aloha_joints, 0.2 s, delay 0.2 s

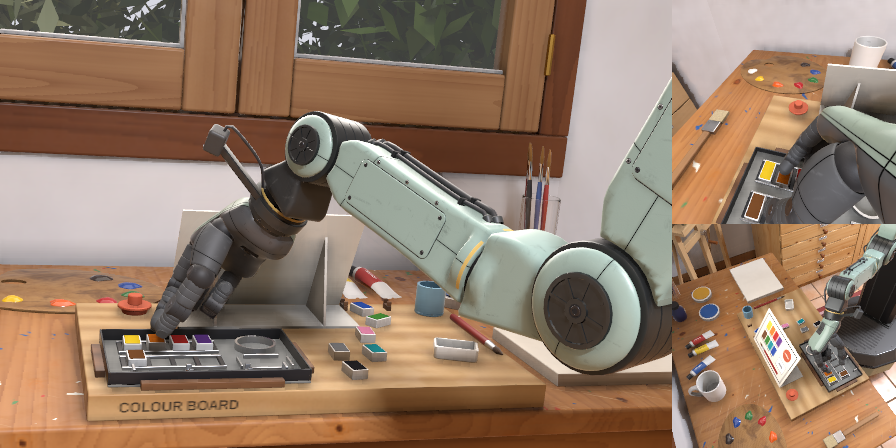R joints -5 16 92 11 -70 42, 694 141 73, 5 58 -82, 90 -38 -21, 19, tips 20 29 149, 20 83 150, 8 52 89, -14 49 79. Torso joints 648. Base. Camera -205 643 397, 76 -62 -20, -61 -79 9
[-0.085, 0.278, 1.603, 0.197, -1.229, 0.730, 0.16, 0.020, 0.029, 0.149, 0.020, 0.083, 0.150, 0.008, 0.052, 0.089, -0.014, 0.049, 0.079, 0.648, 0.000, 0.000, 0.000]

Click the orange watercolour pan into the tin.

[-0.084, 0.273, 1.577, 0.200, -1.200, 0.723, 0.16, 0.020, 0.029, 0.148, 0.020, 0.083, 0.150, 0.008, 0.053, 0.089, -0.014, 0.049, 0.079, 0.648, 0.000, 0.000, 0.000]
